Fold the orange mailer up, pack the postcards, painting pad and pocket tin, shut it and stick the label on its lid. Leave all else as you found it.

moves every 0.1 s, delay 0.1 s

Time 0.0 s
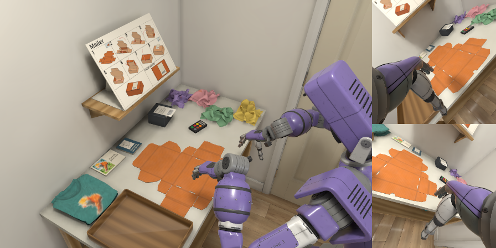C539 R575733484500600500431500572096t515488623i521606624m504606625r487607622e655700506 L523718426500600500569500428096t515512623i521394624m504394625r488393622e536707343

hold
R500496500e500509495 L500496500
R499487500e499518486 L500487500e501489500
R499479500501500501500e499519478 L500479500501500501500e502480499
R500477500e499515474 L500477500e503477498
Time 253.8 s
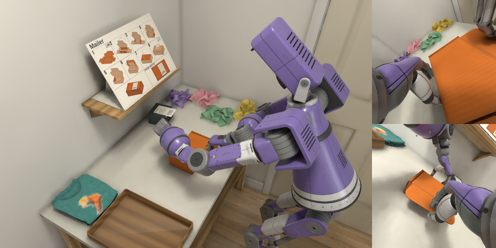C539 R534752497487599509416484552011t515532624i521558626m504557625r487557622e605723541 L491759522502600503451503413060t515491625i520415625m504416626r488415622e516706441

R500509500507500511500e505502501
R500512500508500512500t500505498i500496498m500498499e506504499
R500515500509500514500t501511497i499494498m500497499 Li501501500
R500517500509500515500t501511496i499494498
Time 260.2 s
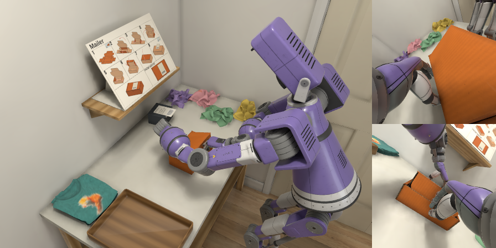C539 R528756501469593519421464549005t515537624i521556625m504558626r487557622e606722542 L491759522502600503451503413060t515491624i521416625m504416626r488415622e516706441

R510494494499501499500m500501500e499500500
R505481497498500498500m500498500e493495502
R497470501498500496500m500497499e488490504 Lt499500500
R493464504497500495500e485488503
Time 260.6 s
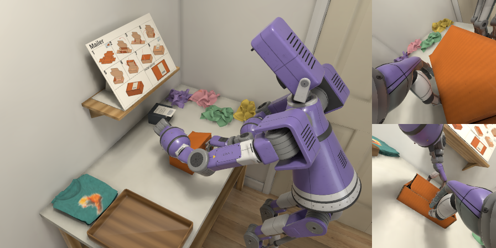C539 R531751499471594518420466549005t515537624i521556625m504558626r487557622e605722542 L491759521502600503451503413061t516491624i522415625m504416626r488415622e516706441

R492465505497500495500e484487503
R488473508497500495500 Li499500500
R482480511497500494500
R476488515496500493500
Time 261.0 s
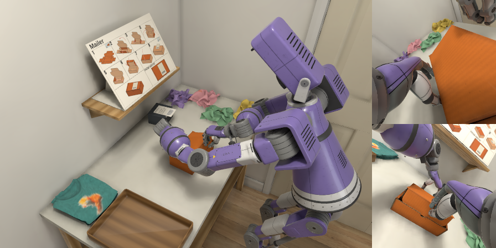C539 R527738502478597513418474551004t515538624i521556625m504557625r487557622e600717544 L491759521502600503451503413061t515491624i521415625m504416626r488415622e516706441

R475494515496500493500
R483498510497500496500
R493499504
hold
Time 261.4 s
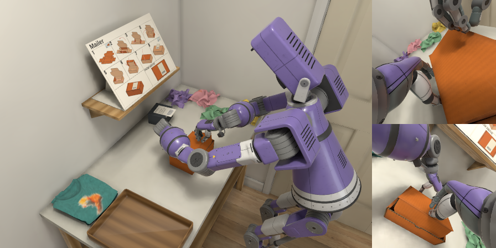C539 R519736507486599509416484552004t515538624i521556625m504557625r487557622e595713544 L491759522502600503451503413061t515491624i521415625m504416626r488415622e516706441

hold
R496508503
R493516505
R493519505e503502501
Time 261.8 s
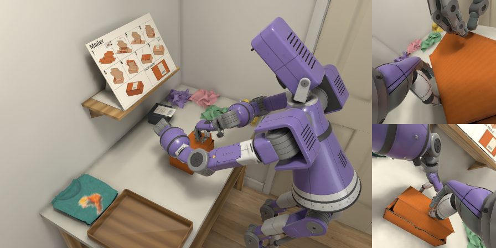C539 R518738508486599509416483552004t515538624i521556625m504557625r487557622e595714544 L491759521502600503451503413061t515491624i521415625m504416626r488415622e516706441

R495518503500500499500e502501500
R498517501498500496500e502502499
R501517499496500494500
R502516499496500494500t500499500
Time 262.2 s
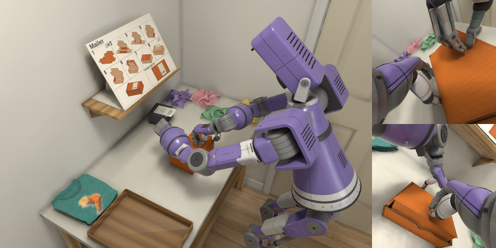C539 R516745508490599507416487552003t515538624i521556625m504557625r487557622e596714544 L491759521502600503451503413061t515491624i521415625m504416626r488415622e516706441

R502514499496500495500t499498500
R501514499496500495500
R501514500497500495500t499497501
hold
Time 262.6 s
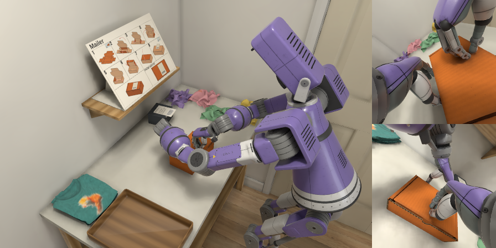C539 R517751508497600501415497553003t515539624i521556625m504557625r487557622e597716543 L491759522502600503451503413061t515491624i521415625m504416626r488415622e516706441

R500503500t500497501
R500501500500500499500t501500500
hold
R500500500t500501500
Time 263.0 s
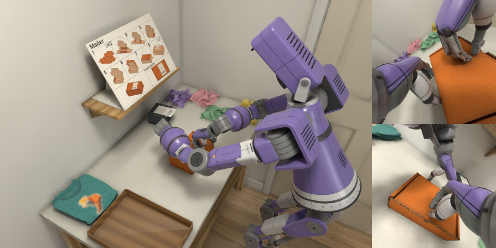C539 R517753508500600501415500553005t515536625i521556625m504557625r487557622e597716542 L491759522502600503451503413061t515491624i521415625m504416626r488415622e516706441

hold
R501498501500500501500t500498500i499503500m500503500r500503500 L499496500
R506486504502500504500t500492500i499510500m500508501r500509500 L494480496
R511474508504500506500t500492500i500509500m500508500 L489463492
R512472512505500507500e509492517 L489462486500497500500
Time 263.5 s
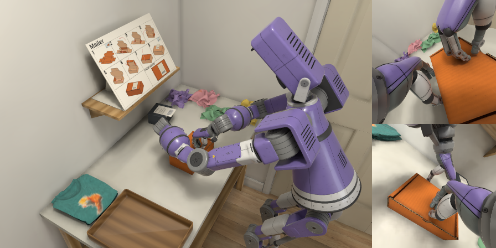C539 R518751509498600501415497553011t515534625i521560625m504560625r487560622e598716543 L490756521502600503451503413061t515491624i521415625m504416626r488415622e516705440

R510476516505500508500e511492519 L491469482500492500500
R505484521504499507500 L496482477499488500500
R502489524504499507500 L499490473499485500500
R501491526504499507500 L500494470499482500500
